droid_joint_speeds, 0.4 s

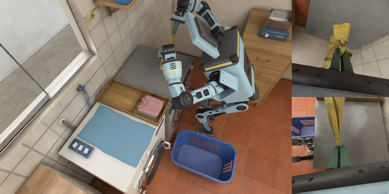R joints 148 52 -75 107 -57 82 -27, 457 -153 1147, 18 56 -81, 98 -3 20, 4. L joints 149 51 -74 107 121 -82 -14, 459 150 1149, 22 -54 -81, 97 21 12, 5. Torso joints 321. Base. Camera 244 1070 2023, 24 -53 -82, -95 -28 -10

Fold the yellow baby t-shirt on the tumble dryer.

[0.02, 0.21, -0.02, 0.36, 0.12, -0.04, 0.14, 1.00, 0.00, 0.07, 0.03, 0.35, 0.06, 0.04, 0.26, 0.97, 0.002, 0.000, 0.000, 0.000]
